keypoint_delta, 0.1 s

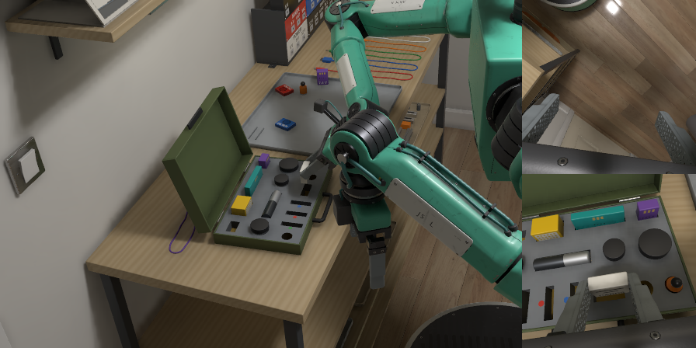R 12 1021 1419, -66 72 20, 29 -1 96, 43. L 85 775 838, 1 100 0, 14 0 -99, 110. Base. Camera 1118, -6 59 81, 99 10 0

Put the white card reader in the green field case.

R499512492501498511496498492 L500500501500499500500499500 B500500500
